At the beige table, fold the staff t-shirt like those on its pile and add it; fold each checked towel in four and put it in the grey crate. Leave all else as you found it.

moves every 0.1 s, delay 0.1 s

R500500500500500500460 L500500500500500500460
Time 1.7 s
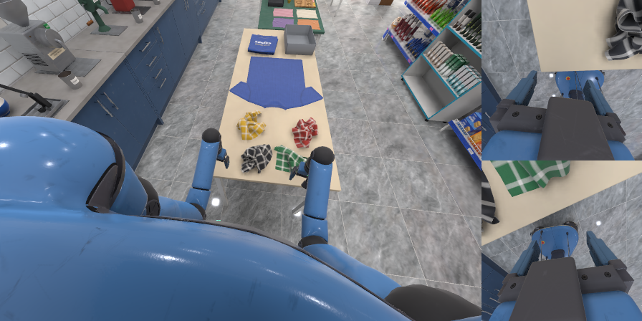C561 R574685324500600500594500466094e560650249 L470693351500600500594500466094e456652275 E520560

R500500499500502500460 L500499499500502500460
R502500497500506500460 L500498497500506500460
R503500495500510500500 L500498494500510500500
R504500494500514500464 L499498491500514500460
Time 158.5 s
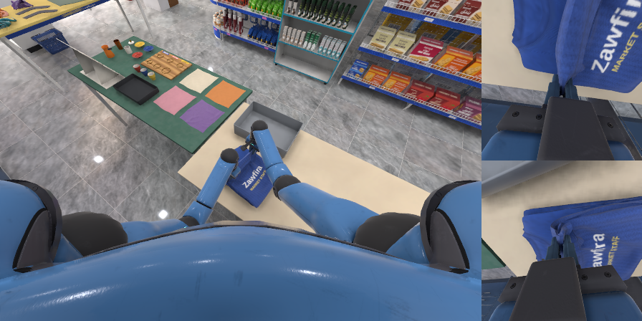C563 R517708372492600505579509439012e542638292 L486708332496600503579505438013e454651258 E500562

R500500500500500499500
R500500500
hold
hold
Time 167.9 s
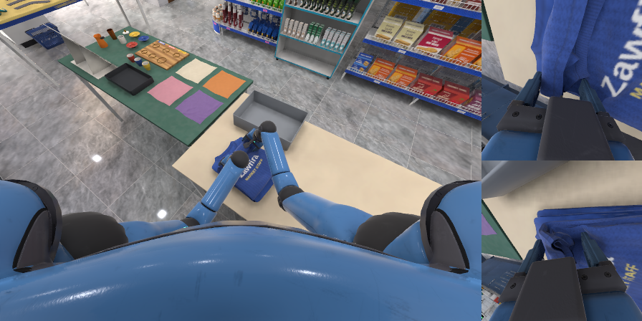C562 R511696378468591525572541443075e546643285 L480696339468591525572541444075e455651258 E500562

R487501510 L487500510
R487499510 L488500510
R488498510501500501500 L488499510501500501500
R489498510 L488498509
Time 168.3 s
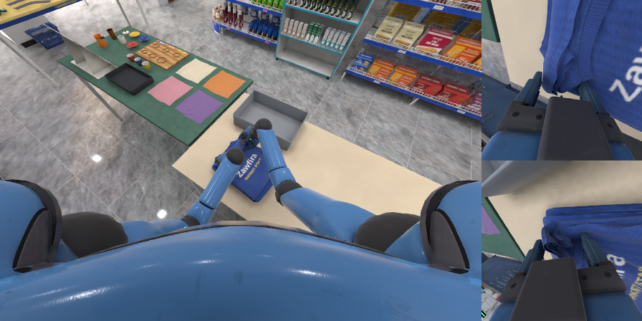C562 R506696382467591526571542444075e544640289 L475696342467591525572541444075e455651259 E500562

R489498508 L489497509
R490497507 L491497507
R493498505 L493499505
R497499503
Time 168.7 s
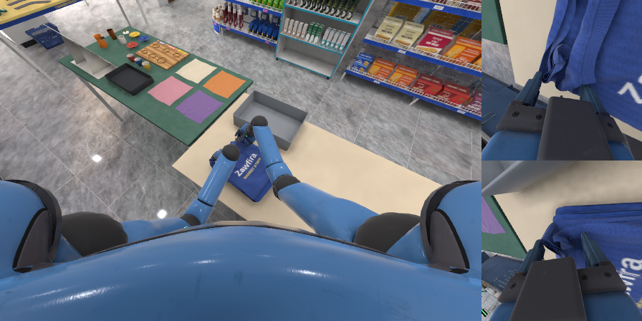C562 R501695386467590527571543444075e541638293 L470695346466591526572542445075e454651260 E500562

L499499501
L500499500
hold
hold
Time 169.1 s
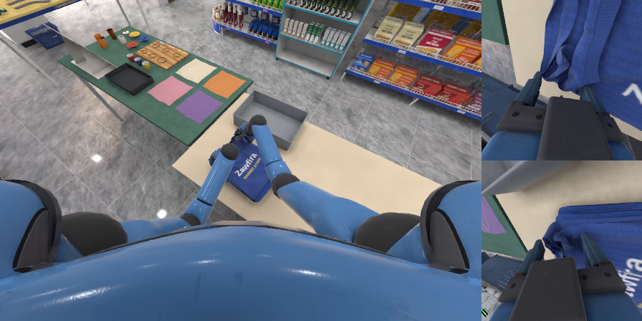C562 R500695387467590527571543444075e541637294 L469695347466591526572542444075e454651261 E500562

hold
hold
hold
hold
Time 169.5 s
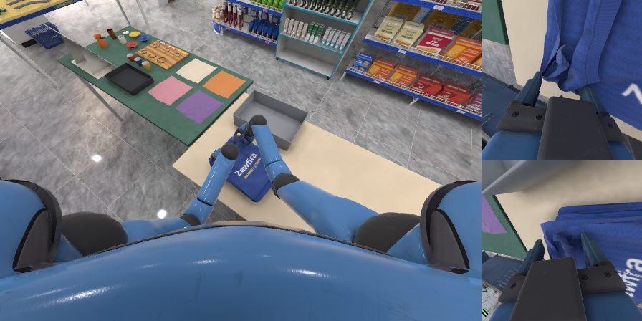C562 R500695386467590527571543444075e541637294 L469695347466591526572542444075e454651260 E500562

hold
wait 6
R498499501 L498499502
R495497503501500501500 L495498504
R492496505502500502500 L493496506
